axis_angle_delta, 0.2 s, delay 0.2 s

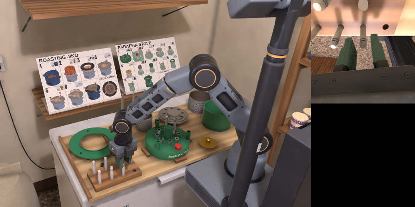R 321 394 111, 0 0 -100, 17 -99 0, 28. Base. Camera -493 789 925, 72 -47 -52, -52 -85 5

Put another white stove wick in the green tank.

position: 0.0 -0.1 -2.8; rotation: -0.14 0.10 -0.99 0.5
base: 0.0 0.0 0.0
